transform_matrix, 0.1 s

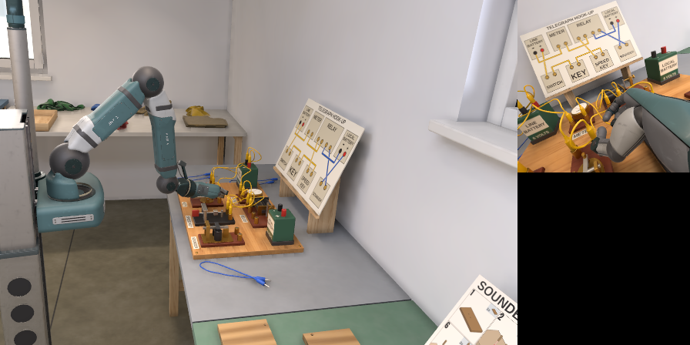R 580 117 85, 58 67 -46, 76 -66 0, 5, tips 18 32 105, 19 61 106, 6 44 73. Base. Camera 38 -1443 755, 39 86 -33, 92 -39 7
matrix: 0.303 0.755 0.581 0.580 0.347 -0.655 0.671 0.117 0.888 -0.002 -0.460 0.085; gripper: 0.005; thumb: 0.018 0.032 0.105; index: 0.019 0.061 0.106; middle: 0.006 0.044 0.073
base: 0.000 0.000 0.000

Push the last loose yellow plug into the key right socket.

matrix: 0.321 0.772 0.548 0.586 0.388 -0.635 0.668 0.126 0.864 -0.002 -0.503 0.076; gripper: 0.000; thumb: 0.018 0.035 0.105; index: 0.019 0.058 0.105
